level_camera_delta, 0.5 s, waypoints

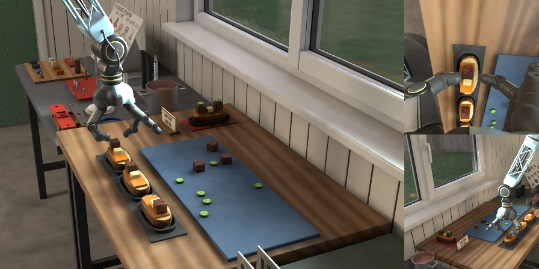R -250 720 1555, 2 100 1, 90 -2 43, 39, tips 0 -33 158, 30 121 161, 0 30 160, -30 121 160. Base. Camera 800, 0 42 91, 100 0 0

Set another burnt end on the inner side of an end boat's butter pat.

R675487533500457499503t500499500i500504496m500502500r500505495 B500500500
